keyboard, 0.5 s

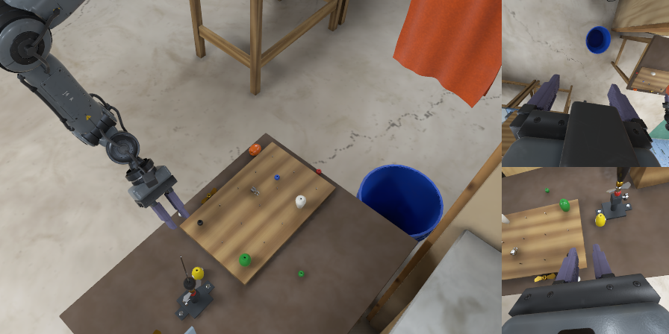R -170 963 488, 53 69 -49, -67 0 -74, 29. L 631 448 936, 0 100 0, -68 0 -74, 94. Base. Camera 1040, 0 84 55, 100 0 0

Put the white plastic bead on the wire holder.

R> a3 f28 w44 i1 j1
